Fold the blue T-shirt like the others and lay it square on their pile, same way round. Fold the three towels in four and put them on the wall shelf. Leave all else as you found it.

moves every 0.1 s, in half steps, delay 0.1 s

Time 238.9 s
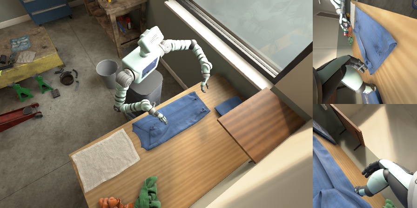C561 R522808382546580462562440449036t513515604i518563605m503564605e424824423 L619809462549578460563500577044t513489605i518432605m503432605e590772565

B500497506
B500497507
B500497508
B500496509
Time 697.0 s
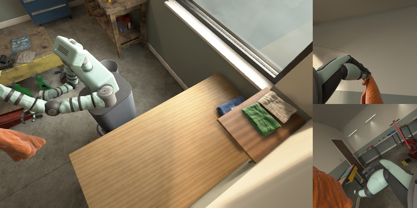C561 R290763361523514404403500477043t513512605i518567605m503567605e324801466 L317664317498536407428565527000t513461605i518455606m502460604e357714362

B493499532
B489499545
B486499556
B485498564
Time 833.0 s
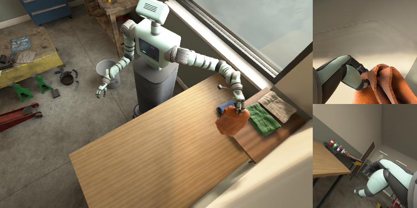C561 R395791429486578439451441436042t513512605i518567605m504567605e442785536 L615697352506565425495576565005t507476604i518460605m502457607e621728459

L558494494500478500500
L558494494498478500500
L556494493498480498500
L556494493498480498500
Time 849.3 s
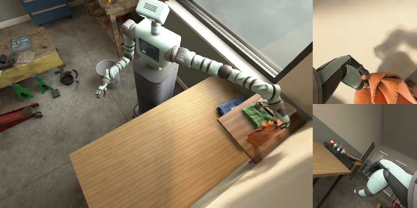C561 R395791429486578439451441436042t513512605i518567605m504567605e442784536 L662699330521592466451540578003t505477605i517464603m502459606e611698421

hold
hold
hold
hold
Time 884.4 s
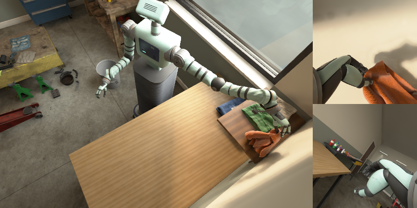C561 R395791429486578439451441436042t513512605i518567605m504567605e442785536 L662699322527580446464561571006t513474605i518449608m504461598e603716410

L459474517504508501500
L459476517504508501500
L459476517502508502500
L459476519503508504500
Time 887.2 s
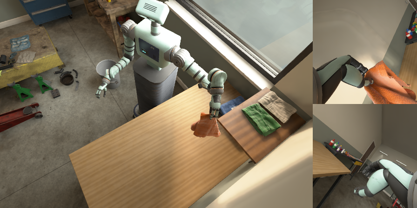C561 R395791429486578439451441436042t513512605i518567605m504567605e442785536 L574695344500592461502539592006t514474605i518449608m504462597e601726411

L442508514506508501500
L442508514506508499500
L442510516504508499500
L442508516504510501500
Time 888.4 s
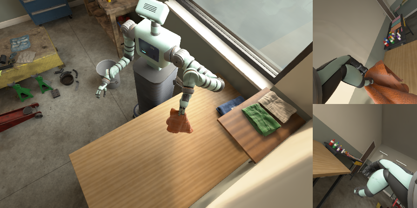C561 R395791429486578439450441436042t513512605i518567605m504567605e442785536 L536704353495596472520528594005t515474605i518449608m504463597e600711407

L444506514504508501500
L465502509
hold
L499494504500502500500
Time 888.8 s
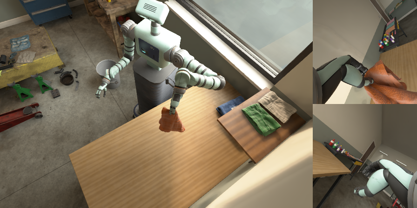C561 R395791429486578439450441436042t513512605i518567605m504567605e442785536 L525706355494597475524526594005t515474605i518449608m504463597e598704405

hold
L501496504
hold
hold
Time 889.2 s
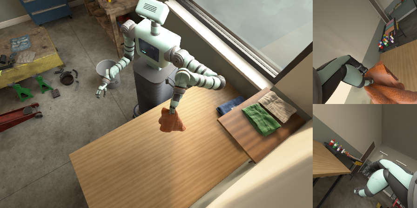C561 R395791429486578439451441436042t513512605i518567605m504567605e442785536 L525706355494597475525526593005t515474605i518449608m504463597e598704405

hold
hold
hold
hold
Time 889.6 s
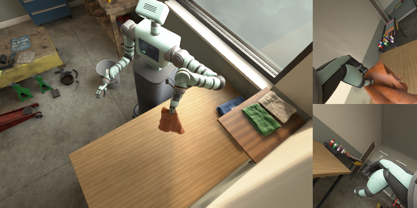C561 R395791429486578439451441436042t513512605i518567605m504567605e442785536 L525706355494597475525526593005t515474605i518449608m504463597e598704405

hold
hold
hold
hold
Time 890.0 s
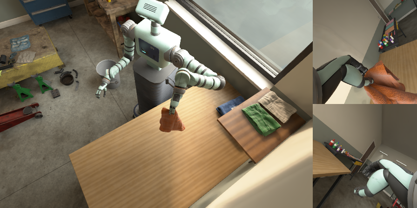C561 R395791429486578439451441436042t513512605i518567605m504567605e442785536 L525706355494597475525526593005t515474605i518449608m504463597e598704405

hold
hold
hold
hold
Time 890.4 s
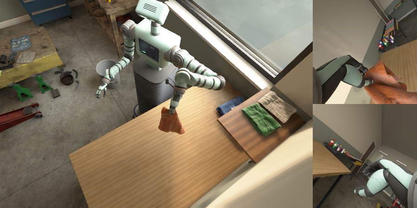C561 R395791429486578439451441436042t513512605i518567605m504567605e442785536 L525706355494597475525526593005t515474605i518449608m504463597e598704405

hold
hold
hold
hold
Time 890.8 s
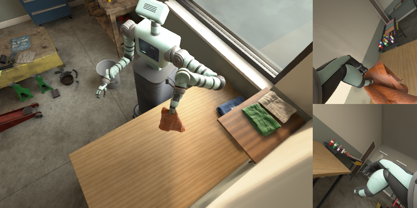C561 R395791429486578439451441436042t513512605i518567605m504567605e442785536 L525706355494597475525526593005t515474605i518449608m504463597e598704405

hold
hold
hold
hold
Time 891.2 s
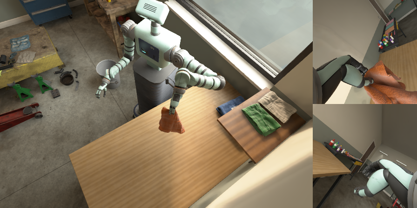C561 R395791429486578439451441436042t513512605i518567605m504567605e442785536 L525706355494597475525526593005t515474605i518449608m504463597e598704405

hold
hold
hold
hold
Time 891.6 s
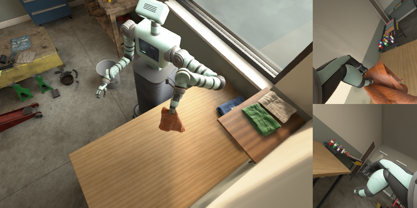C561 R395791429486578439451441436042t513512605i518567605m504567605e442785536 L525706355494597475525526593005t515474605i518449608m504463597e598704405

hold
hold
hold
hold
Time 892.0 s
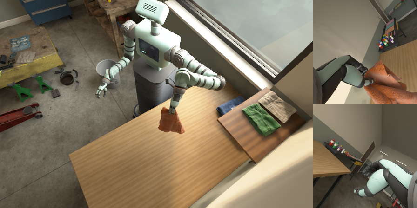C561 R395791429486578439451441436042t513512605i518567605m504567605e442785536 L525706355494597475525526593005t515474605i518449608m504463597e598704405

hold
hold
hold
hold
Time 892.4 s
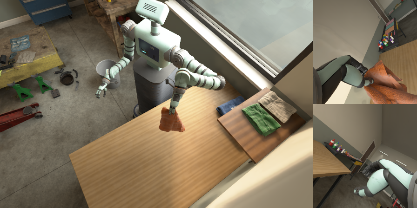C561 R395791429486578439451441436042t513512605i518567605m504567605e442785536 L525706355494597475525526593005t515474605i518449608m504463597e598704405

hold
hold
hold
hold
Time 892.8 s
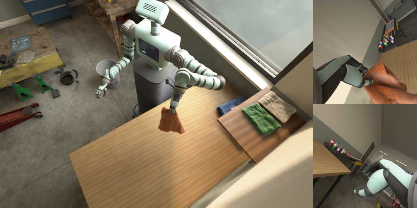C561 R395791429486578439451441436042t513512605i518567605m504567605e442785536 L525706355494597475525526593005t515474605i518449608m504463597e598704405

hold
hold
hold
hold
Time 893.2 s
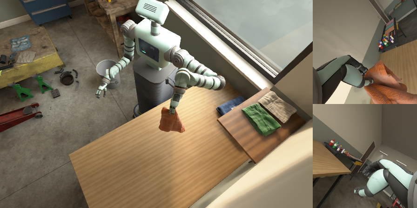C561 R395791429486578439451441436042t513512605i518567605m504567605e442785536 L525706355494597475525526593005t515474605i518449608m504463597e598704405

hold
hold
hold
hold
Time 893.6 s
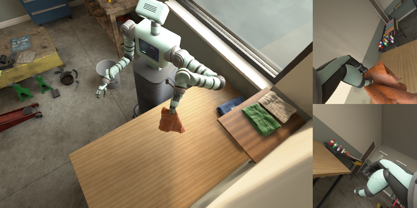C561 R395791429486578439451441436042t513512605i518567605m504567605e442785536 L525706355494597475525526593005t515474605i518449608m504463597e598704405

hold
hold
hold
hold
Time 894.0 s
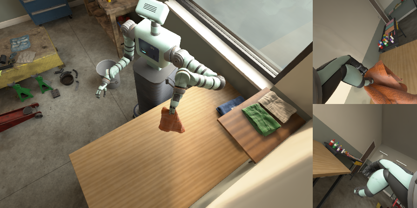C561 R395791429486578439451441436042t513512605i518567605m504567605e442785536 L525706355494597475525526593005t515474605i518449608m504463597e598704405

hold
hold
L496494503 B501499502
L495494503500502500500 B502498505
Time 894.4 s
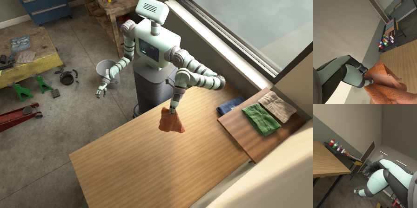C561 R395791429486578439451441436042t513512605i518567605m504567605e442785536 L525706355494597475525526593005t515474605i518449608m504463597e598704405

L490496502500504500500 B503497507
L488498500500504500500 B503496509
L487496499500504500500 B504495511
L488496500498506500500 B505494513
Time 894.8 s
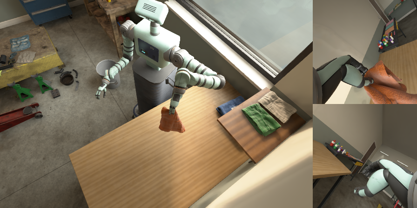C561 R395791426487578439452441435042t513512605i518567605m504567605e439785534 L525706355494597475525525593005t515474605i518449608m504463597e598703406

L487496499498506500500 B505494514
L485496497500506500500 B506493516
L484496499500508500500 B507492518
L481496498500508500500 B507492519
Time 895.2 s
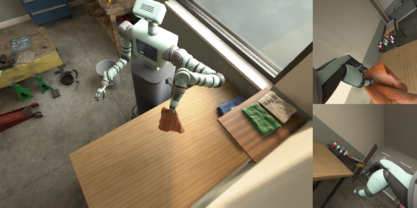C561 R394791422490578439455441433042t513512605i518567605m504567605e434785531 L525706355494597475525526593005t515474605i518449608m504463597e597703409

L479496496500508500500e491510488 B508492520
L481496498500510500500 B508491521
L479496496500510500500 B508490522
L477496497500510500500 B509490522
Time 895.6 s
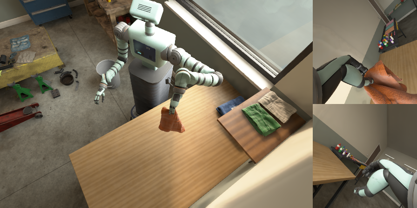C561 R394791416493578438458441431042t513512605i518567605m504567605e428784527 L525706355493597475525526593005t515474605i518449608m504463597e595704412

L477494499500510500500 B509490523
L479496496498510500500 B509490524
L479498496498508502500 B509490524
L479496498500508500500 B509490523
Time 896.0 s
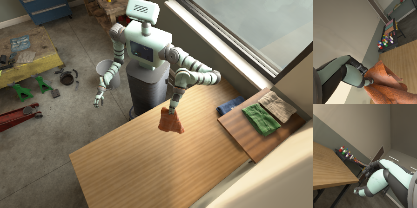C561 R395791407498578438464441427042t513512605i518567605m504567605e420785521 L525706355493597475526526593005t515474605i518449608m504463597e593705415

L479496498500510500500 B509490523
L479496496500510500500 B509490522
L481496496500508500500 B508491521
L479494498500508500500 B508491521
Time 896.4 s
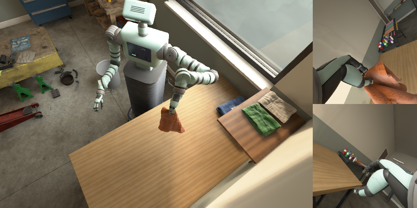C561 R396791399502578438469441425042t513512605i518567605m504567605e413785515 L525706355493597475526526593005t515474605i518449608m504463597e590707418

L484494499498508500500 B507492520
L484496499498508500500 B507492518
L485496499500508500500 B506493517
L485496499500506500500 B506493516
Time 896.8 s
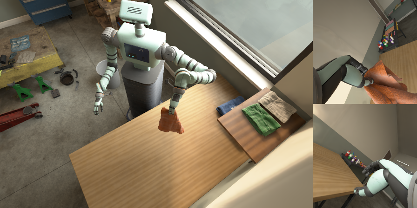C561 R397791392506578438474441423042t513512605i518567605m504567605e407785509 L525706355493596475526526593005t515474605i518449608m504463597e588708421

L488496500500506500500 B505494514
L488496500 B505495511
L490496500500504500500 B504496509
L494496501 B503496508
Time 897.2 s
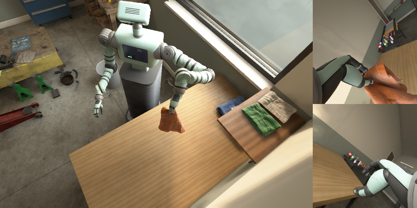C561 R398791388509578438477441422042t513512605i518567605m504567605e403785504 L525706355493597475526526593005t515474605i518449608m504463597e586709422

L496496503500502500500 B502497506
L497496505 B501499504
hold
L503496505 B500499501
